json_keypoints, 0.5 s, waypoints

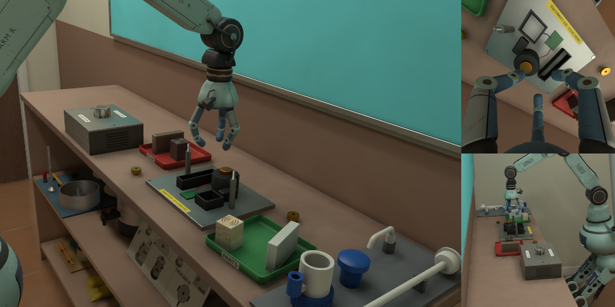R 515 -11 142, 1 1 -100, -19 98 1, 50, tips 0 -33 146, 28 17 146, -29 17 146. Base. Camera -60 -831 502, 56 74 -36, 81 -58 6
{"arm": {"points": [514.1, -12.7, 261.9, 521.6, -45.9, 141.6, 508.2, 23.0, 142.2], "thumb": [0.0, -33.0, 146.3], "index": [28.5, 16.9, 146.1], "middle": [-28.8, 16.7, 146.4]}, "base": [0.0, 0.0, 0.000]}

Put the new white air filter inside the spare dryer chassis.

{"arm": {"points": [483.9, -212.1, 262.1, 494.5, -245.8, 142.0, 472.8, -178.5, 142.1], "thumb": [0.0, -33.2, 146.4], "index": [28.8, 17.2, 146.2], "middle": [-29.4, 17.0, 146.4]}, "base": [0.0, -0.1, 0.000]}
